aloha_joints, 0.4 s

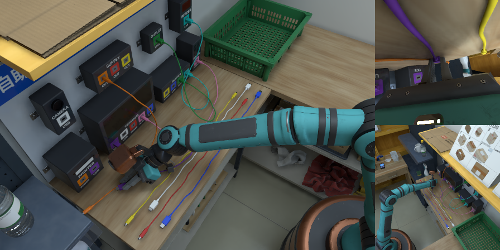R joints -10 22 97 68 35 -91, 931 274 18, 51 63 -58, -78 63 -1, 16. Camera 551 615 906, 26 -57 -78, -91 -42 0
[-0.175, 0.379, 1.691, 1.184, 0.612, -1.586, 0.14]

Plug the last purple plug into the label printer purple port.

[-0.224, 0.322, 1.683, 0.891, 0.431, -1.128, 0.00]
